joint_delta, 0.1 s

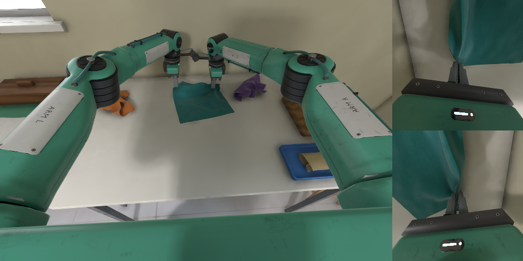R joints 87 10 -101 41 -86 75 -59, 812 -124 46, 8 1 -100, 100 1 8, 6. L joints 88 -1 -105 28 102 -80 -63, 809 62 61, 1 -1 -100, -100 2 -1, 2. Torso joints 570. Head -3 53. Camera 132 -4 572, 60 -3 -80, -5 -100 0

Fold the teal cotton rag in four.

R484454503405493475457499 L485485497464480539484501
